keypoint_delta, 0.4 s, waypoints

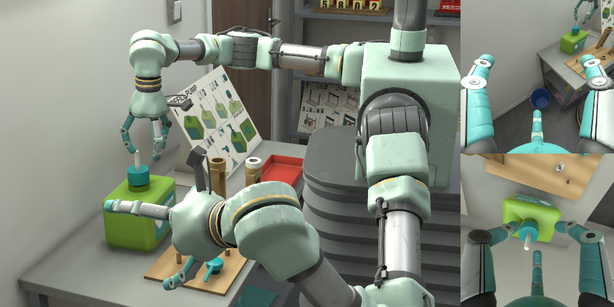R -200 561 1340, -4 100 0, -57 -3 -82, 66, tips 0 -41 147, 35 20 147, -36 21 147. L -105 441 761, -60 42 68, 61 -31 73, 142, tips 0 82 147, 71 -41 147, -71 -41 147. Base. Camera 813, -1 40 92, 100 1 0

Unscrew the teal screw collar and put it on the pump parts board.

R457476526546498460474502540t500500500i501500500m500500500 L500500500 B500501500
